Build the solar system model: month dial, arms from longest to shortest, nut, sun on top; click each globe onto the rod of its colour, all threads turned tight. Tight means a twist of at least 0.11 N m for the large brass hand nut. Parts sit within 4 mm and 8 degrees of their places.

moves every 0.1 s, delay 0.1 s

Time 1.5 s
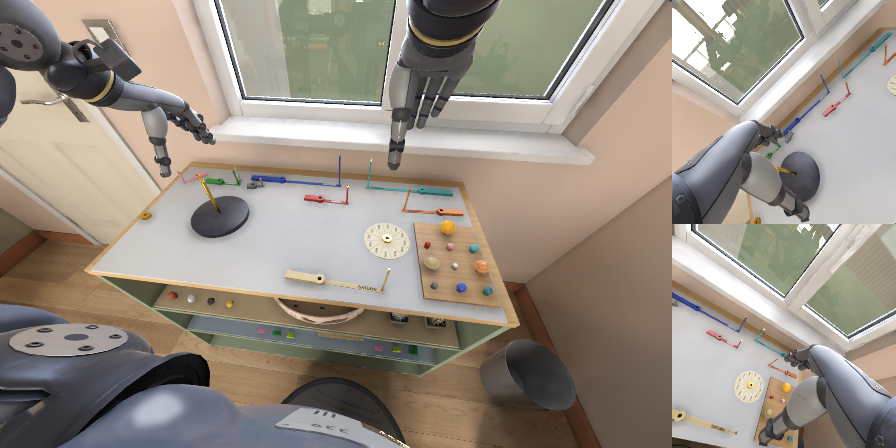C548 R524541329500600500528500596096t515488623i521606624m504606625r487607622l472604602e594506279 L432560350500600500472500404096t515512623i521394624m504394625r487393622l472396602e372552282 E516548

hold
R500497500 L500497500e500497500
R500491500e500491500 L500491500e500491500
R500483499e500483500 L500483500e500481499
R500476499e500478500 L500476500e499468494
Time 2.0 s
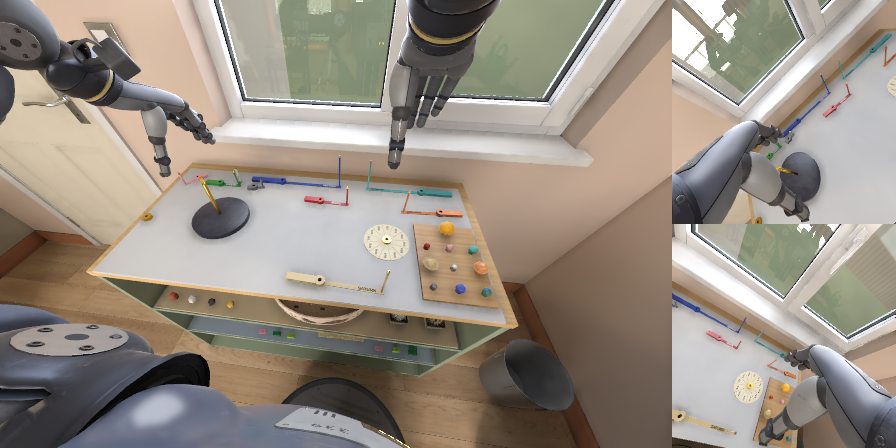C549 R524541329500600500528500596096t515488623i521606624m504606625r487607622l472604602e594506279 L432559349500600500472500404096t515512623i521394624m504394625r487393622l472396602e372553281 E516548

R500473499e499476499 L501472499e498458490
R501476499e499478499 L501475499e499466494
R501480500e500480500 L501480500e500479500
R500481501e500480501 L500481501e500482501
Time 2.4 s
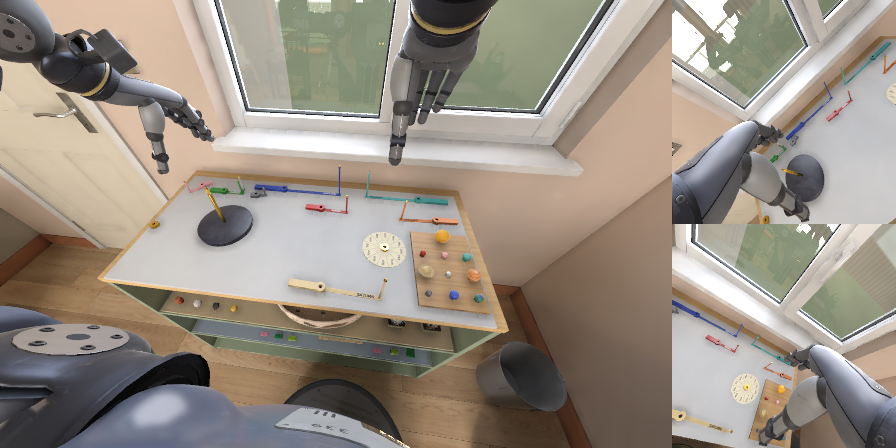C548 R524539329500600500528500596096t515488623i521606624m504606625r487607622l472604602e593506279 L432558349500600500472500404096t515512623i521394624m504394625r487393622l472396602e371547279 E516548

R500483501e501480501 L500483501e501492507
R500489500e501485501 L500489500e502506512
Le502507508
hold
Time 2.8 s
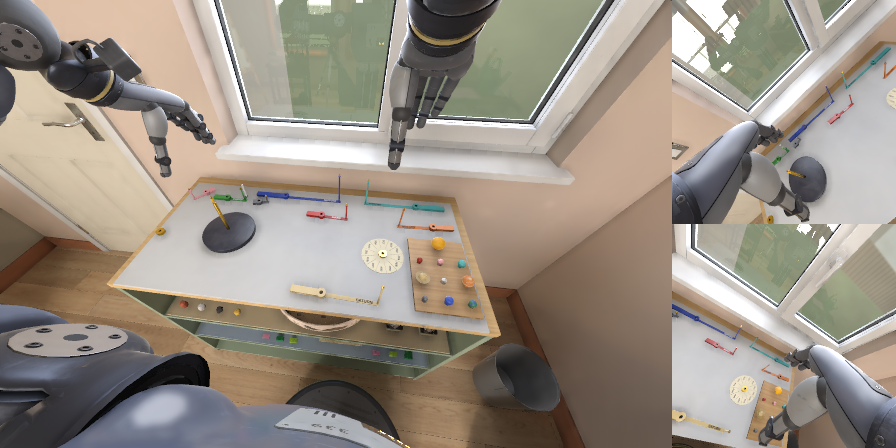C548 R524541329500600500528500596096t515488623i521606624m504606625r487607622l472604602e594506279 L432560350500600500472500404096t515512623i521394624m504394625r487393622l472396602e372552282 E516548

hold
hold
hold
B500500502
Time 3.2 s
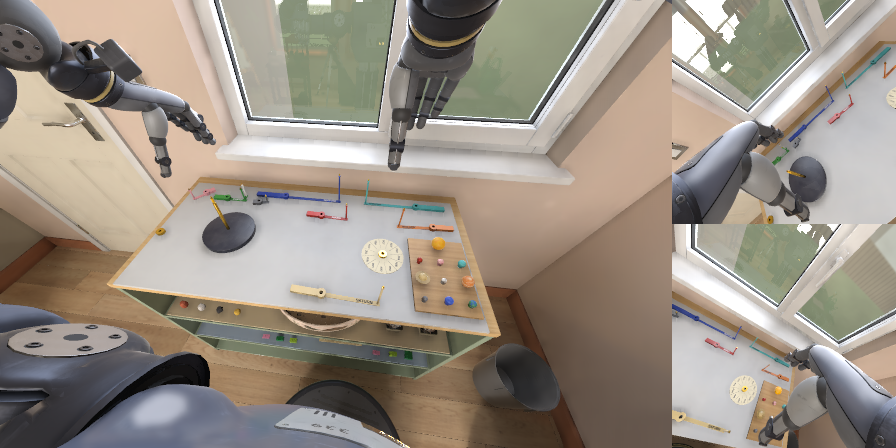C548 R524541329500600500528500596096t515488623i521606624m504606625r487607622l472604602e594506279 L432560350500600500472500404096t515512623i521394624m504394625r487393622l472396602e372552282 E516548

B500500509
B500500519
L499500499 B500500530
R498500499 B500500540
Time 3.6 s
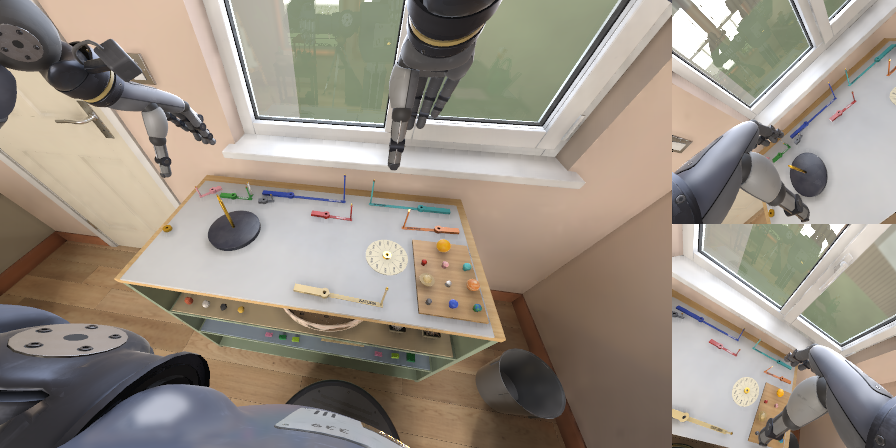C548 R524541329500600500528500596096t515488623i521606624m504606625r487607622l472604602e594506278 L432560350500600500472500404096t515512623i521394624m504394625r487393622l472396602e372552283 E516548

B500500548
R498500500 L499500499 B500500556
L499499499 B500500563
B500500569
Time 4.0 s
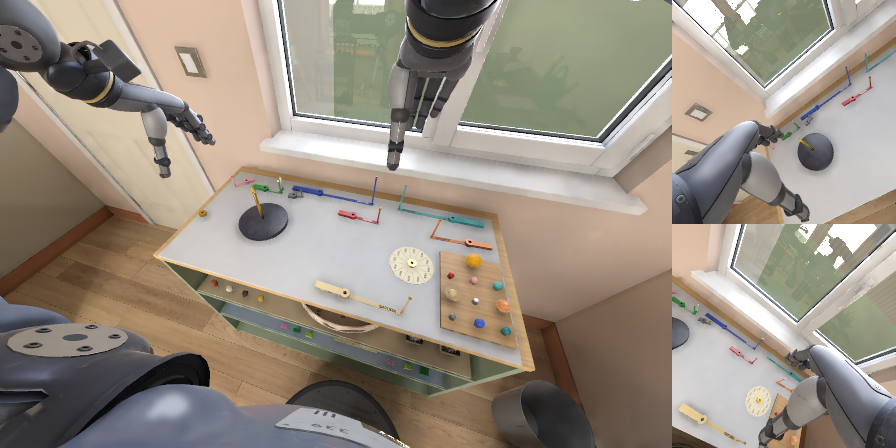C548 R524541329500600500528500596096t515488623i521606624m504606625r487607622l472604602e593505279 L431560349500600500472500404096t515512623i521394624m504394625r487393622l472396602e372555283 E516548

B500500573
L499500499 B500500577
B500500580
B500500581
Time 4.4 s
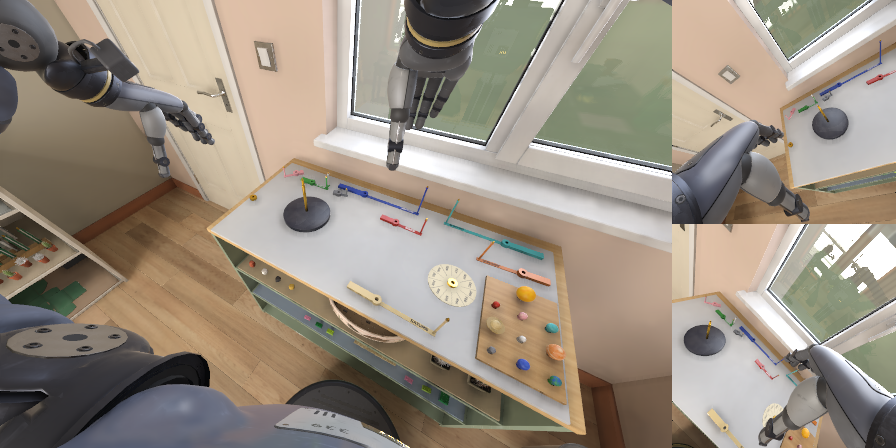C548 R524541329500600500528500596096t515488623i521606624m504606625r487607622l472604602e593505279 L431560349500600500472500404096t515512623i521394624m504394625r487393622l472396602e372556283 E516548

B500500580
B500500579
B500500577
B500500573
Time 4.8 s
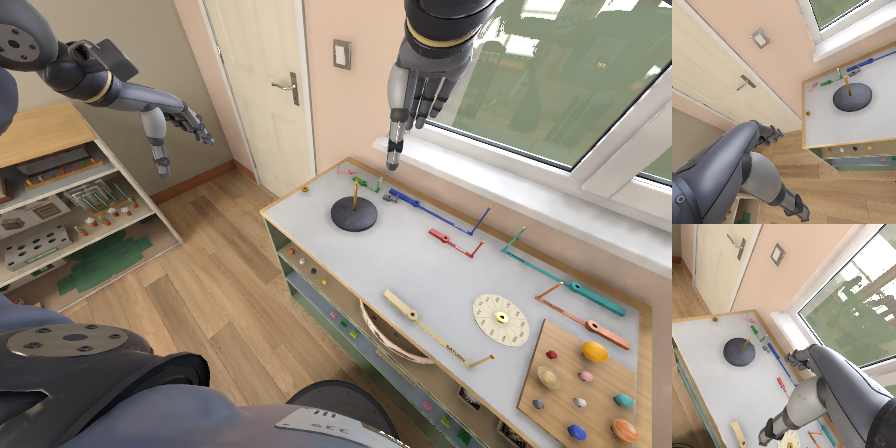C548 R524541329500600500528500596096t515488623i521606624m504606625r487607622l472604602e593505279 L431560349500600500472500404096t515512623i521394624m504394625r487393622l472396602e373556283 E516548

B500500567
L501500500 B500500560
B500500553
B500500545
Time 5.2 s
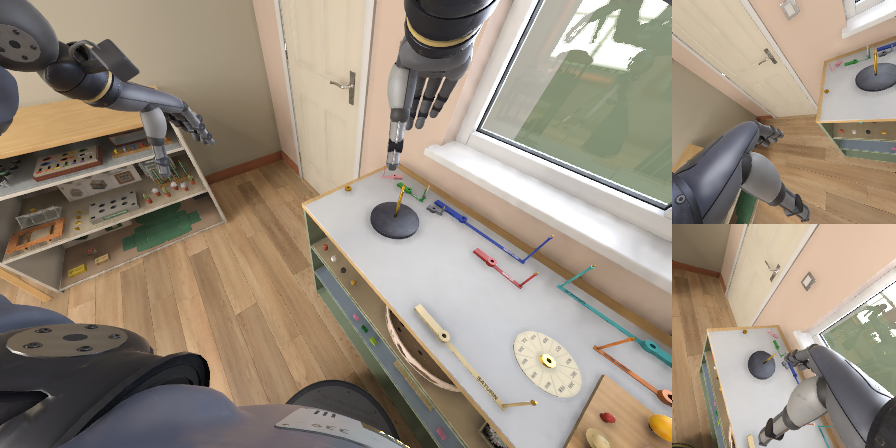C548 R524541329500600500528500596096t515488623i521606624m504606625r487607622l472604602e595505277 L431560349500600500472500404096t515512623i521394624m504394625r487393622l472396602e374556286 E516548

B500500536
B500500526
R502500500 L502500500 B500500516
L503500501
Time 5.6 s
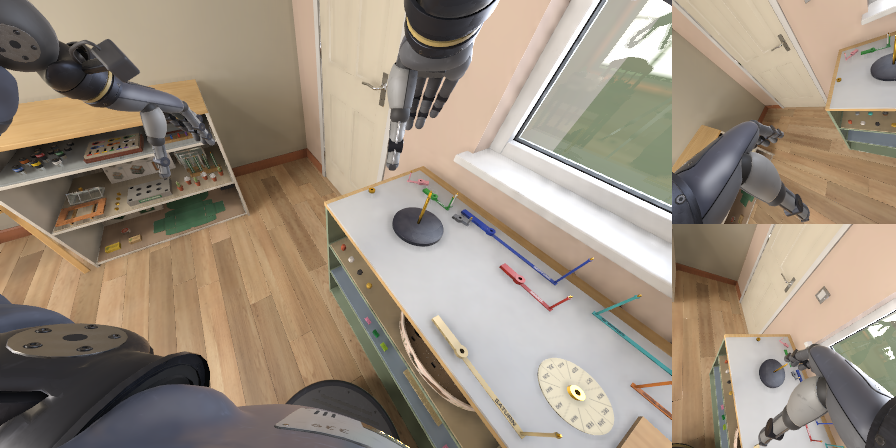C548 R524541329500600500528500596096t515488623i521606624m504606625r487607622l472604602e594505279 L432560349500600500472500404096t515512623i521394624m504394625r487393622l472396602e373555283 E516548

L502499500
hold
hold
hold
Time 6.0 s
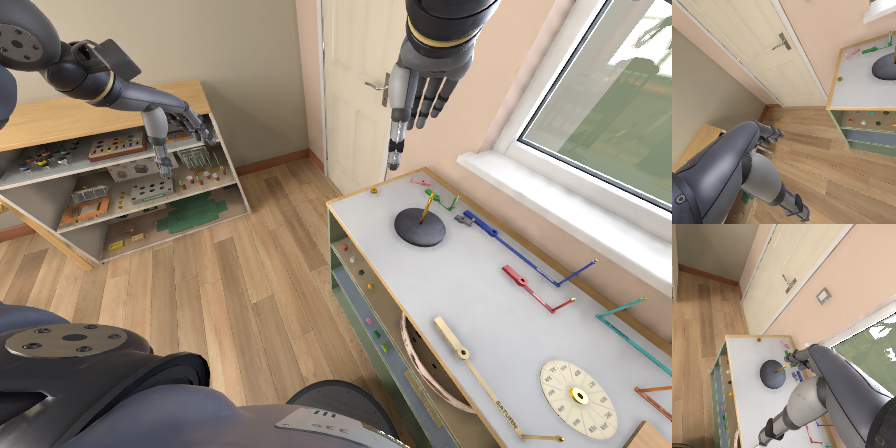C548 R524541329500600500528500596096t515488623i521606624m504606625r487607622l472604602e593506279 L432560349500600500472500404096t515512623i521394624m504394625r487393622l472396602e372553282 E516548

E498500
E484499
E457498
E424497
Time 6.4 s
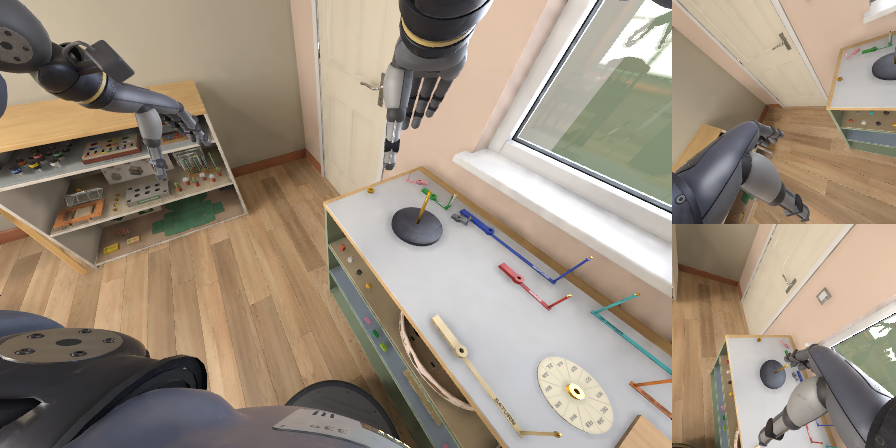C548 R521541330500600500525500597096t515488623i521606624m504606625r487607622l472604602e592506282 L428560347500600500476500403096t515512623i521394624m504394625r487393622l472396602e370553278 E515548

E392496
E370495
E359494
E361494
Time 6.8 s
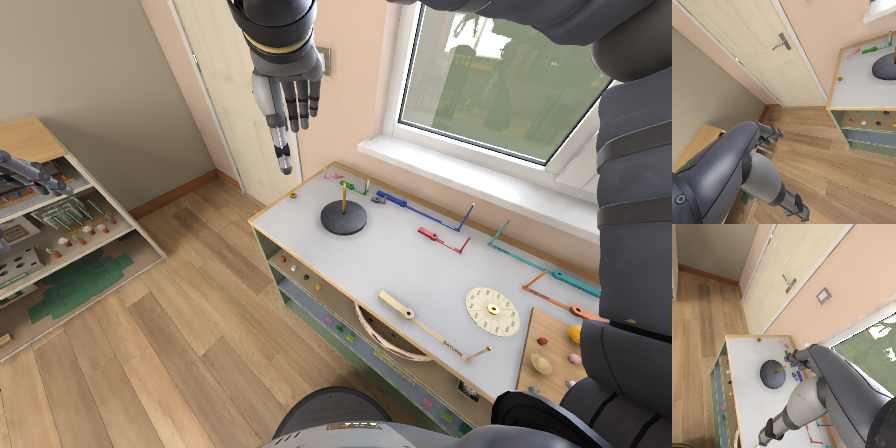C547 R477542328500600500479500598096t515488623i521606624m504606625r487607622l472604602e562506317 L386560302500600500521500402096t515512623i521394624m504394625r487393622l472396602e365553215 E488547

E376495
E403496
E439498
hold
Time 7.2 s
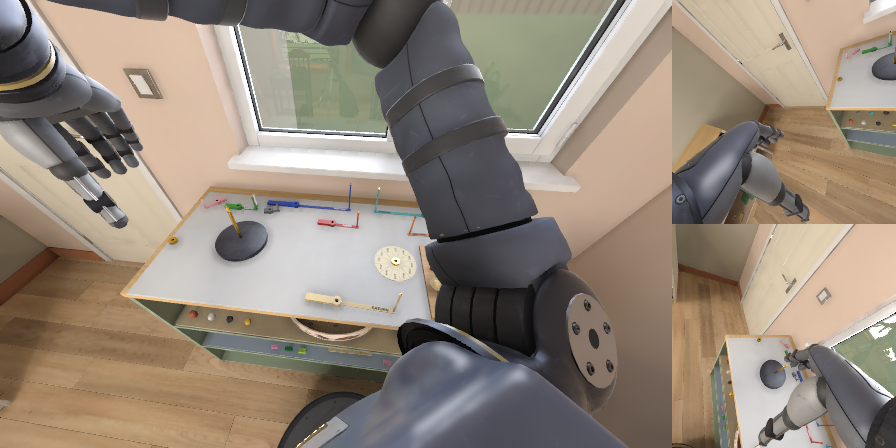C546 R432542301500600500432500573096t515488623i521606624m504606625r487607622l472604602e510506335 L367560232500600500568500427096t515512623i521394624m504394625r487393622l472396602e394554146 E457546

hold
hold
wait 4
Ri499500500m500496500
Ri497500500m500476497r500484501l500495502
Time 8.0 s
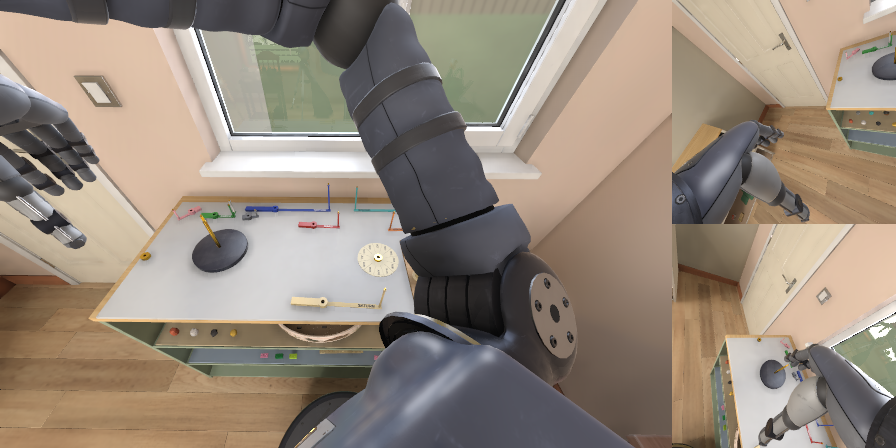C546 R429542298500600500429500570096t515488623i521606624m504606625r487607622l472604602e506506335 L367560227500600500571500430096t515512623i521394624m504394625r487393622l472396602e398554142 E455546

Ri496500500m501449480r500456492l502471507
Ri495500500m502445456r502438465l506442491
Rm502466457r503453448l507442463
Rm501488474r502479458l505467455
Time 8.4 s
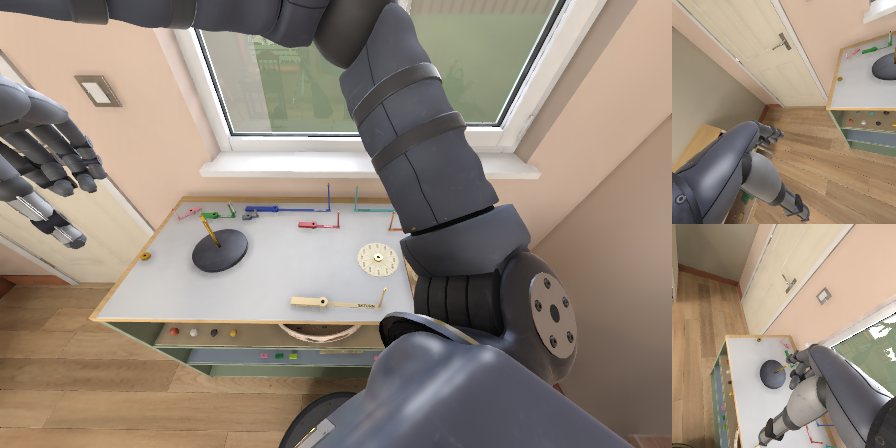C546 R429542298500600500429500570074t515488623i516605624m505548594r488549601l475557603e506506335 L367560227500600500571500430096t515512623i521394624m504394625r487393622l472396602e398554142 E455546

Rm501497492l501493467
Rm500499495l500500489
Rr500500498l500500495
Rr500500498
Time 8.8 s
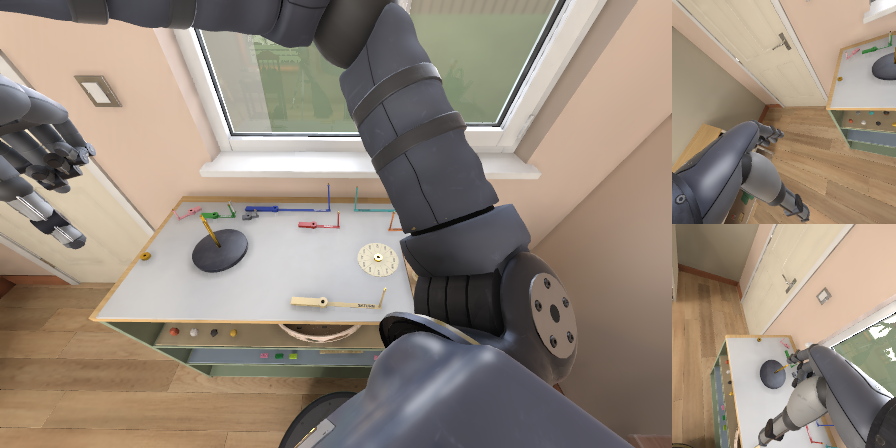C546 R429542298500600500429500570072t515488623i515605624m506543576r490540570l479538562e506506335 L367560227500600500571500430096t515512623i521394624m504394625r487393622l472396602e398554142 E455546

Rm500500499r500500498
Rr500500498
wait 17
R505506508t500506502i500488502
R510513517t500512501i500483498
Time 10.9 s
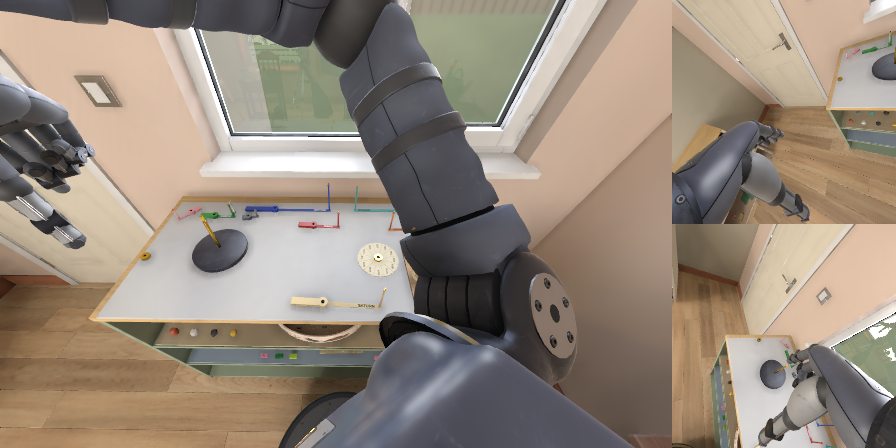C546 R429542298500600500429500570072t515488623i515605624m506544575r490540567l478538560e506506335 L367560227500600500571500430096t515512623i521394624m504394625r487393622l472396602e398554142 E455546

R515520529499501501500i500485496
R520526538499502501500t500511499i500488487
R523530541498503502500t500509495i501488485
R524531540498504502500t500511488i501489488e539524524
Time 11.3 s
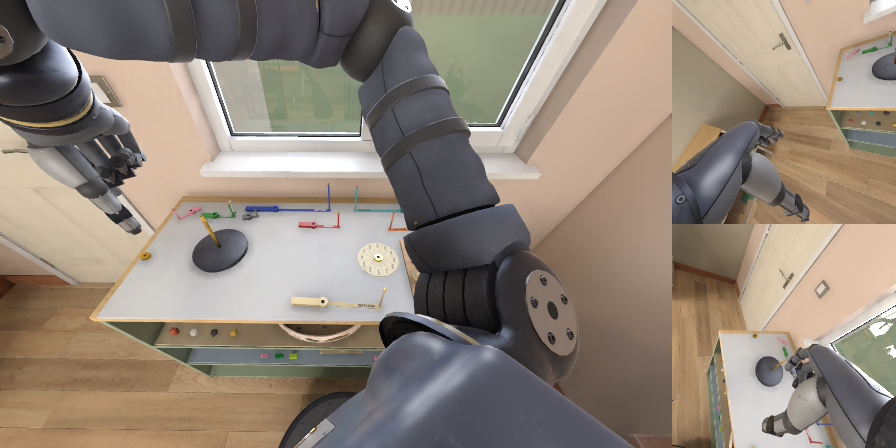C546 R435550310499600499430500571049t515501624i515585619m506544575r490540567l478538560e515513344 L367560227500600500571500430096t515512623i521394624m504394625r487393622l472396602e398554142 E455546

R525530539498505503500t501511484i501495495
R526530539498505503500t500510487i500498499
R528531538498505503500t500506498i501496499r500501499l501501500
R529531538498505503500t500510501i502487496m500500497r500500497l501501498
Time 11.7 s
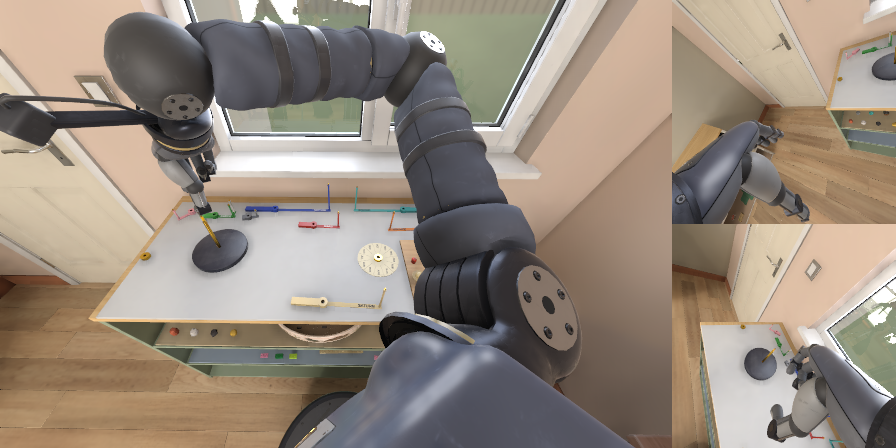C546 R446564327495600496435499576029t516515609i516575608m506544575r490540567l478538560e533525354 L367560227500600500571500430096t515512623i521394624m504394625r487393622l472396602e398554142 E455546

R530531537498505503500t500502498i500498500m500500499r500500499l501500500
R530531535498504503500t500499496e549526500
R531531534498504503500m500500502l500500501
R533530533498505503500t500501499i500501500m500500501
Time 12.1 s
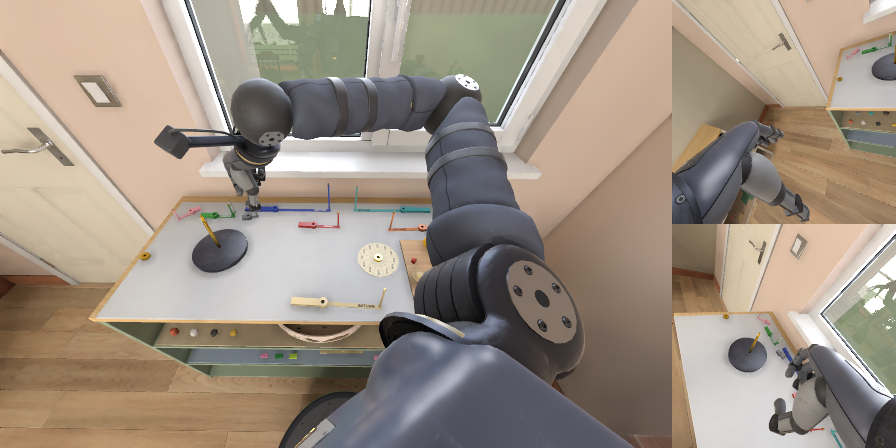C546 R458577343489599493440499580022t516520607i517570607m506544573r490540566l479539559e553538356 L367560227500600500571500430096t515512623i521394624m504394625r487393622l472396602e398553142 E455546

R534531532498505503500t501510497i502490496m500500498r500501498l500501499
R535531531498505503500t501502500i500501500m501500500r500501500l500500501
R537531528499505503500m500500501r500500501l500500501
R538531526499505504500
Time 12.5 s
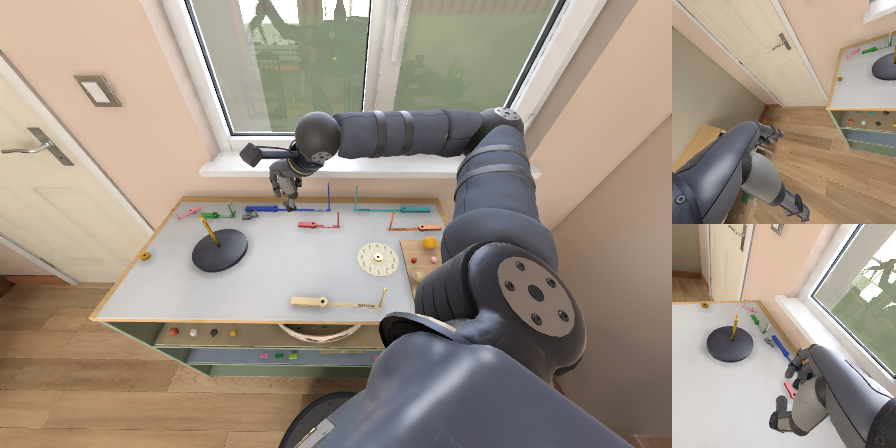C546 R474592358484598491447499585017t517524605i517568606m507543573r490541565l479539559e579551349 L367560227500600500571500430096t515512623i521394624m504394625r487393622l472396602e398553141 E455546

R540532522499505504500
R542533519498505503500
R543533513498505503500
R544534509499505503500
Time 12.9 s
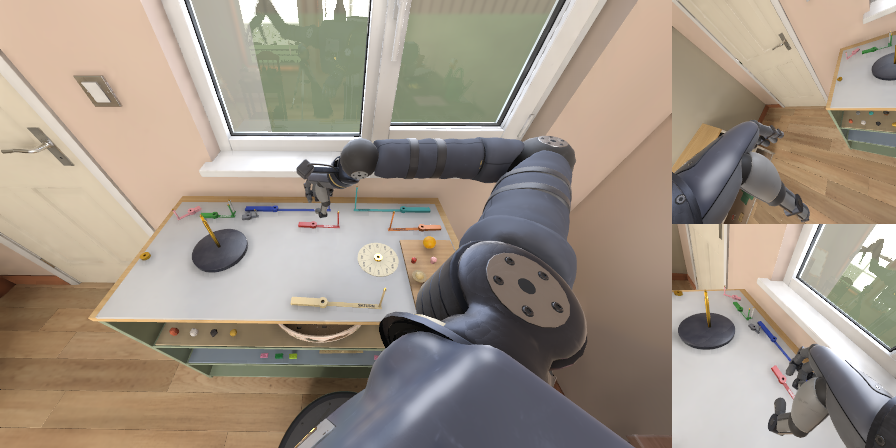C546 R489605367478597490452499588022t517521606i517573607m506544575r490540566l478539560e592555340 L367560227500600500571500430096t515512623i521394624m504394625r487393622l472396602e398553142 E455546

R544533502499504504500e532506461
R545532497499504504500
R545531491499505504500
R545532487499505503500
